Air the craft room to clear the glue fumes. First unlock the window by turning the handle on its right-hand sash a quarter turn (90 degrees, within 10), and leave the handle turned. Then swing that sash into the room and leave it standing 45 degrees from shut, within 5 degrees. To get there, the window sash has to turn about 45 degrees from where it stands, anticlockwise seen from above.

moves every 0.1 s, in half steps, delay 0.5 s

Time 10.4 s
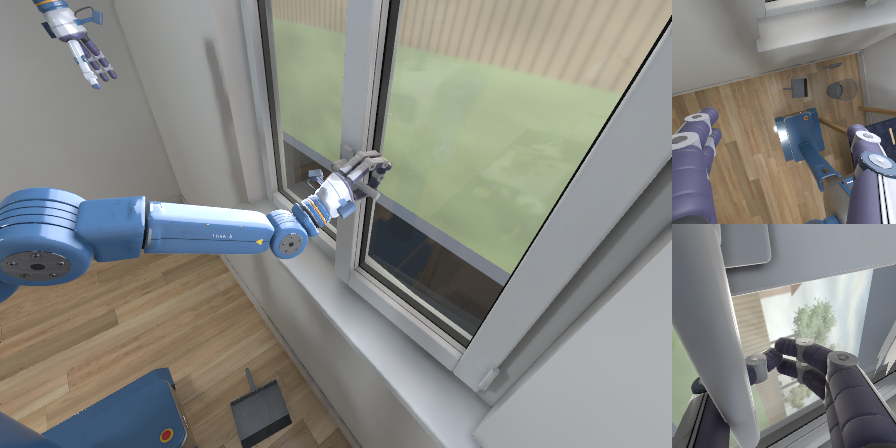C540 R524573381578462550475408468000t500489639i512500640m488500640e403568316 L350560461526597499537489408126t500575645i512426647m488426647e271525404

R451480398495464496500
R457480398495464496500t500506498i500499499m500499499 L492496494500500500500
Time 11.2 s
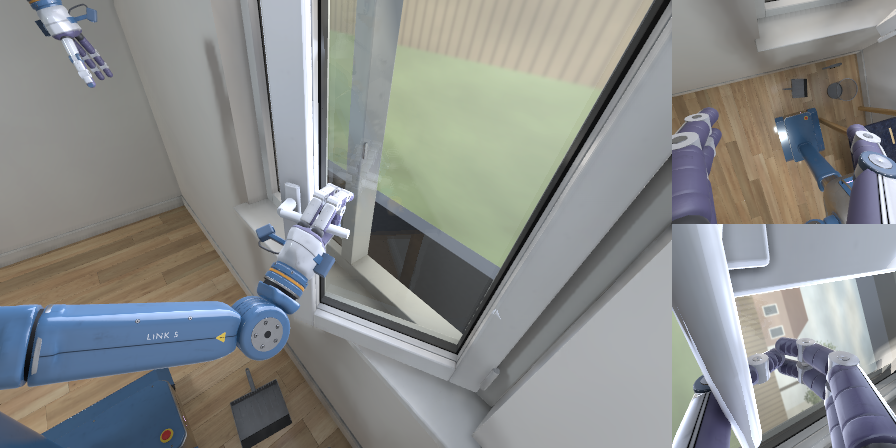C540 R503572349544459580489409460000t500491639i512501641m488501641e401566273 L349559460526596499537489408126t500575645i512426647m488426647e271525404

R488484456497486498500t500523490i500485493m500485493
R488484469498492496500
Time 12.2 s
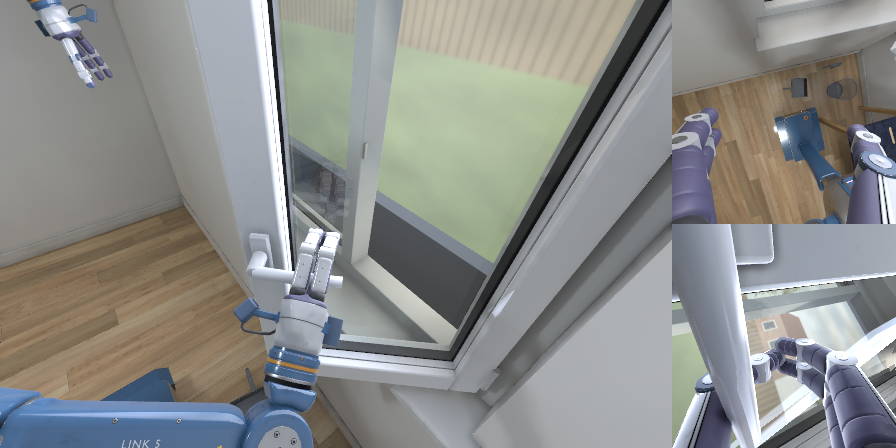C540 R499572327521459589497409458000t500492640i512500642m488500642e404576268 L349559460526597499537489408126t500575645i512426647m488426647e271526404

R484530475t500484498
R481538458t500503500
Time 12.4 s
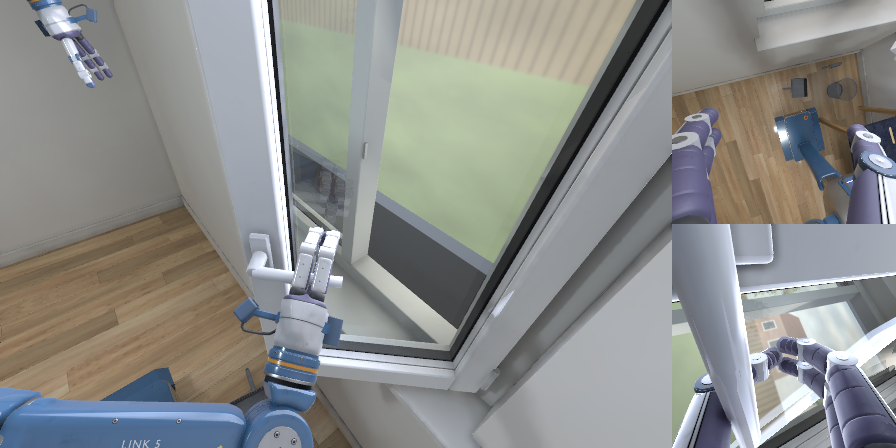C540 R499572327520459589497409458004t500485643i512505644m488505644e404576267 L349559460526597499537489408126t500575645i512426647m488426647e271526404

R480536447t500510500
R476536435t500510501
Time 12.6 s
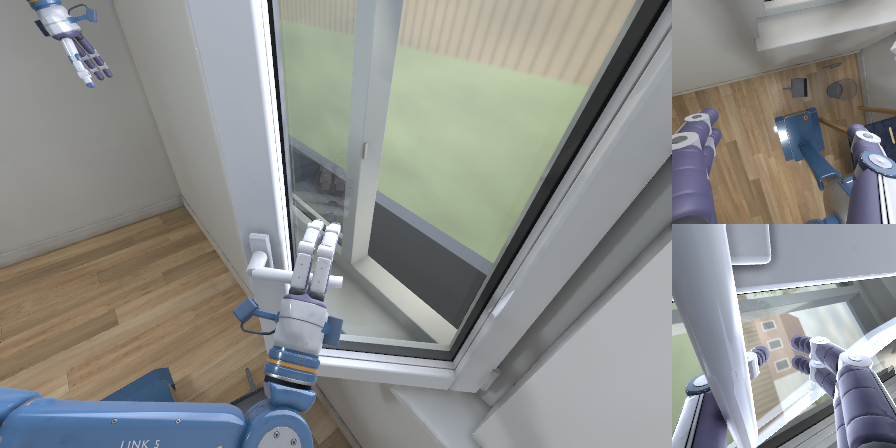C540 R499572327520459589496409459041t500465646i512523647m488523647e404576268 L349559460526596499537489408126t500575645i512426647m488426647e271525404

R471534428t500506500
R469532422
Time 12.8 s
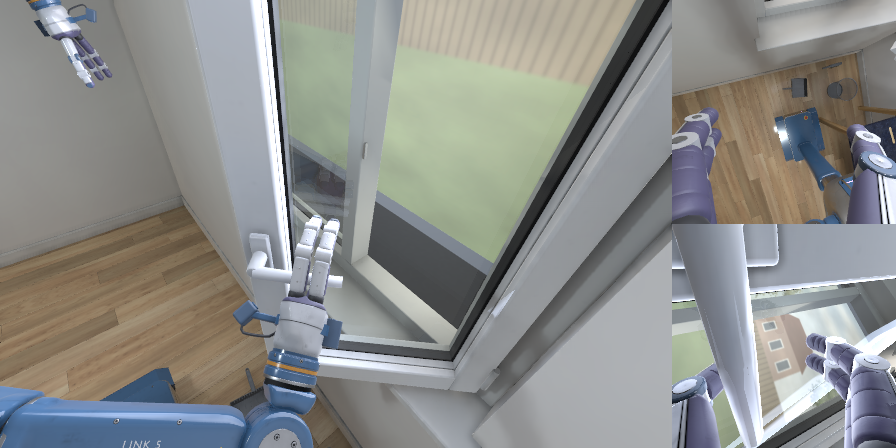C540 R498575326520459589496409459068t500450645i512535647m488535647e405578267 L348559460526596499537489408126t500575645i512426647m488426647e271525404

R468528419
R469524422
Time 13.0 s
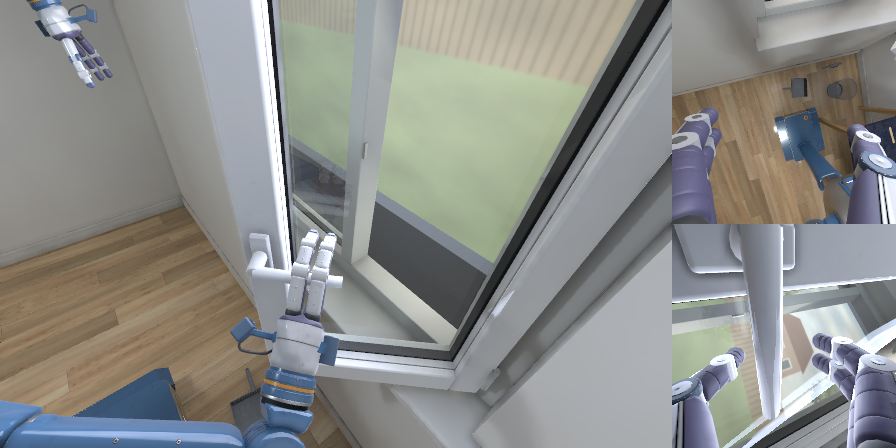C540 R498579323520459589496409459067t500453645i512537647m488537647e404579266 L348559460526596499537489408126t500575645i512426647m488426647e271526404

R470522430500500500500
R472514444
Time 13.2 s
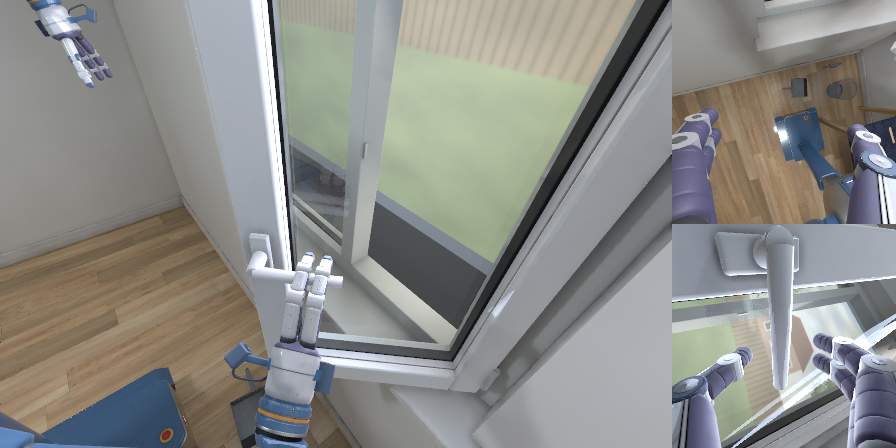C540 R496584315520459589496409459061t500460646i512537647m488537647e403583260 L349559460526596499537489408126t500575645i512426647m488426647e271526404

R476508462
R480500480
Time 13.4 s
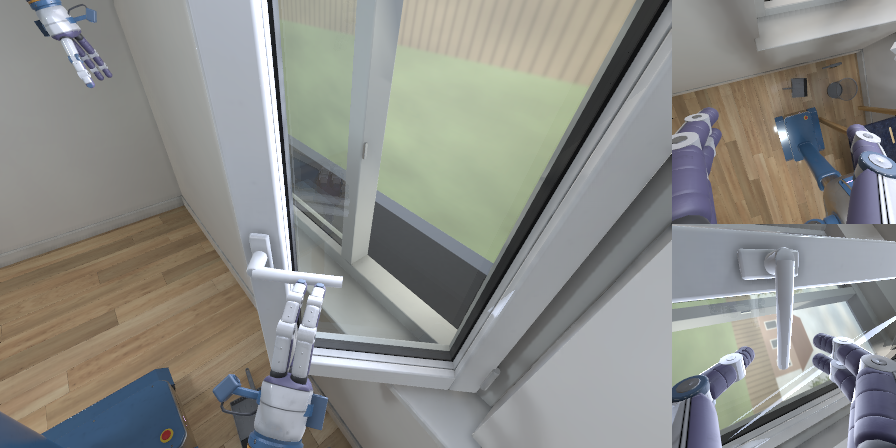C540 R494588307520459589496409459060t500461646i512537647m488537647e402586256 L348559460526596499537489408126t500575645i512426647m488426647e271526404

hold
hold
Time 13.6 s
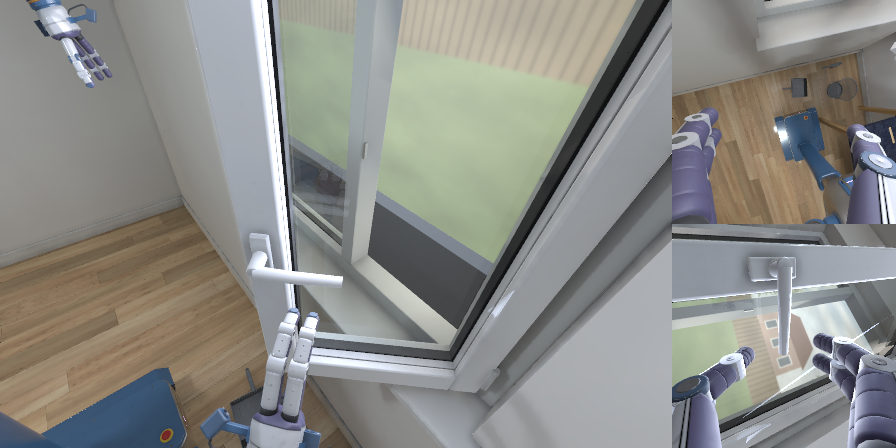C540 R492591299520459589496409459060t500461646i512537647m488537647e401589253 L348559460526596499537489408126t500575645i512426647m488426647e271526404

hold
hold
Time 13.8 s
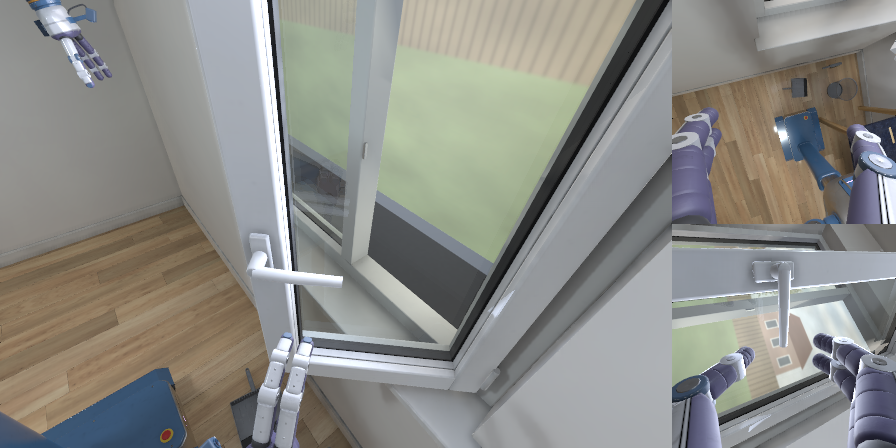C540 R491593295520459589496409459060t500461646i512537647m488537647e401591253 L348559460526596499537489408126t500575645i512426647m488426647e271526404

R482490497
hold
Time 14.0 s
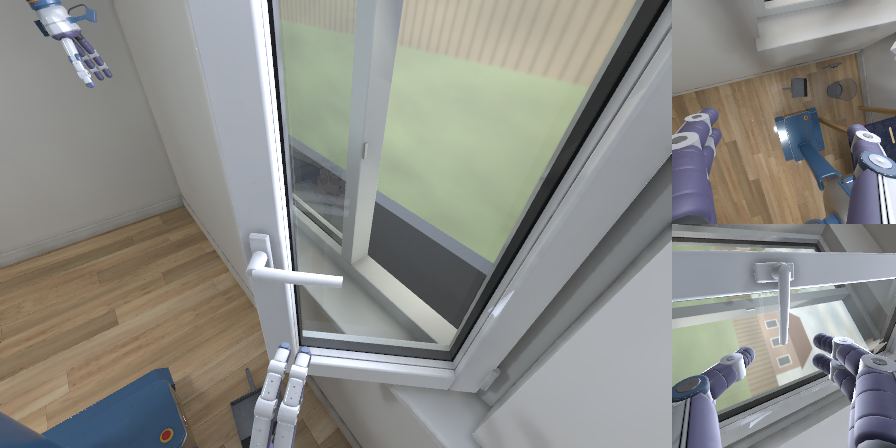C540 R491594294519459589496409459060t500461646i512537647m488537647e401591253 L348559460526596499537489408126t500575645i512426647m488426647e271526404

hold
hold
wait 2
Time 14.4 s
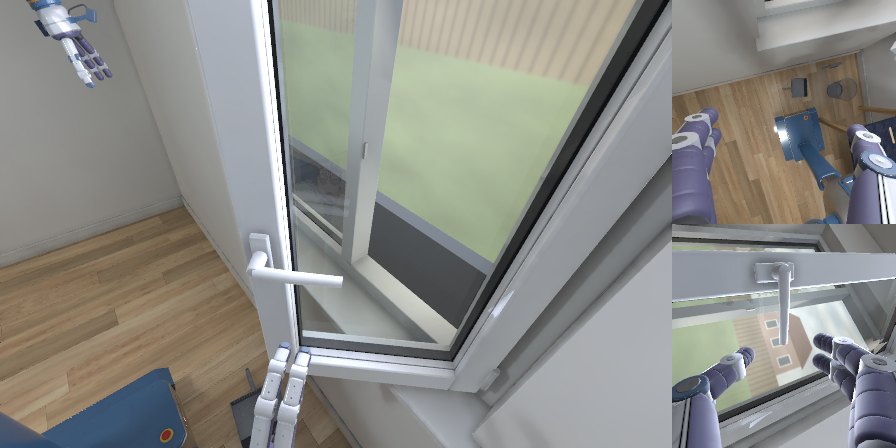C540 R491594295519459589496409459060t500461646i512537647m488537647e401591253 L348559460526596499537489408126t500575645i512426647m488426647e271526404

hold
hold
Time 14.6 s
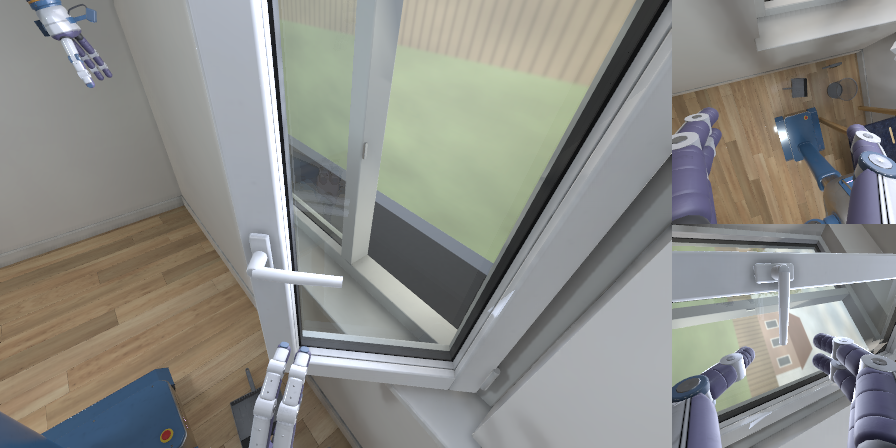C540 R491594294519459589496409459060t500461646i512537647m488537647e401591252 L348559460526596499537489408126t500575645i512426647m488426647e271526404

R484492498
hold
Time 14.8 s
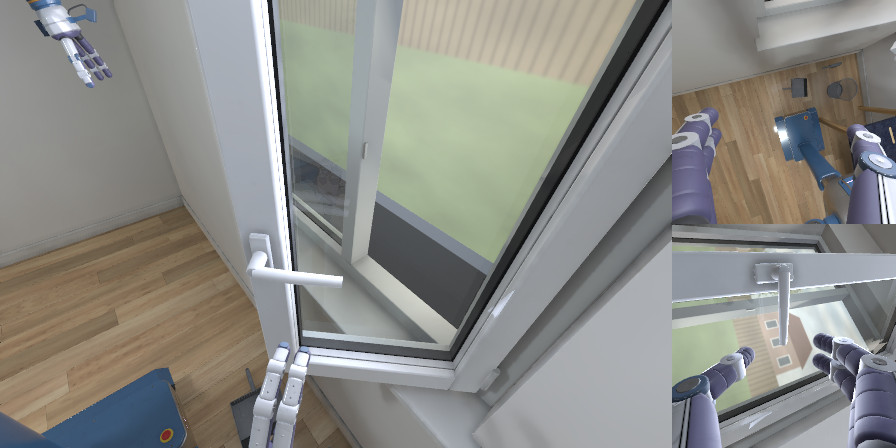C540 R491593294519459589496409459060t500461646i512537647m488537647e401591252 L348559460526596499537489408126t500575645i512426647m488426647e271526404

hold
hold
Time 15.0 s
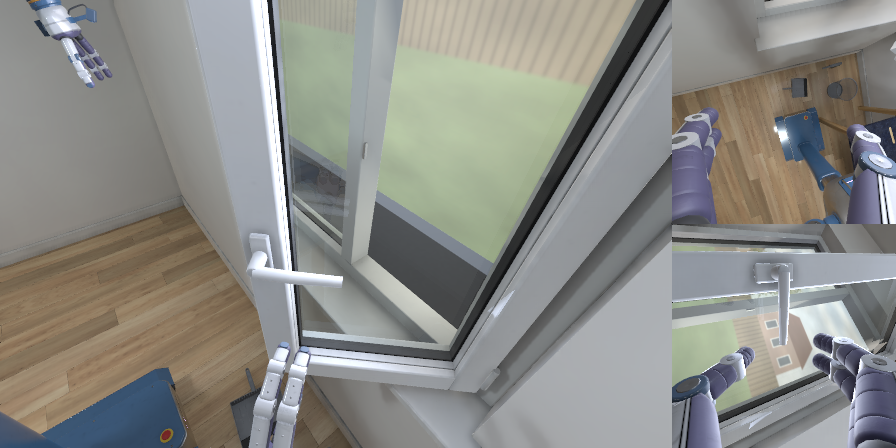C540 R491593294519459589496409459060t500461646i512537647m488537647e401591252 L348559460526596499537489408126t500575645i512426647m488426647e271526404

hold
hold
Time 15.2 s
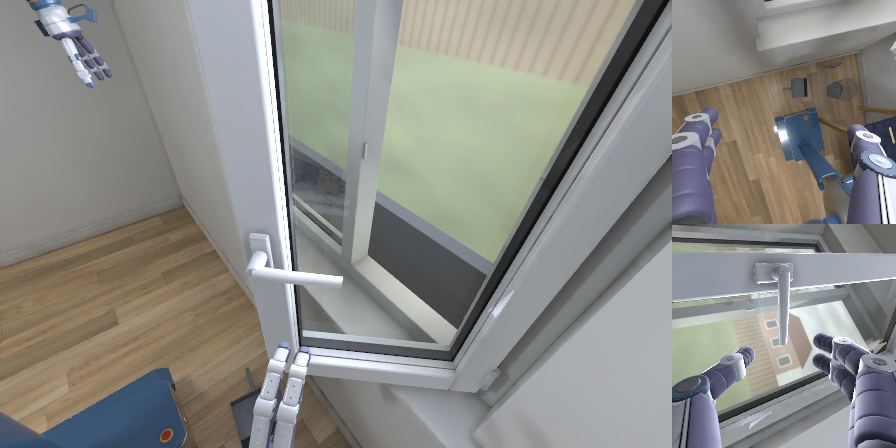C540 R491593294519459589496409459060t500461646i512537647m488537647e401591252 L348559460526596499537489408126t500575645i512426647m488426647e271526404

hold
